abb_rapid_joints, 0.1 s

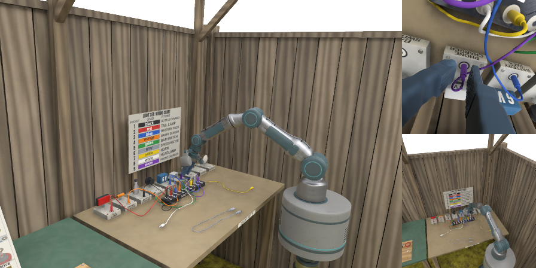R joints -3 53 71 7 35 3, 799 57 912, 35 8 -93, 6 99 11, 20. Torso joints 188. Base. Camera -178 1619 1619, 47 -85 -23, -87 -49 5
MoveAbsJ [-3.0,53.0,71.5,6.7,34.9,3.0], vmax, fine, tool0;
g_MoveTo 20.4;
Set_torso [188.3];
Set_base [0.0,0.0,0.0];

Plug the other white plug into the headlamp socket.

MoveAbsJ [-3.4,45.8,78.9,5.5,32.4,2.0], vmax, fine, tool0;
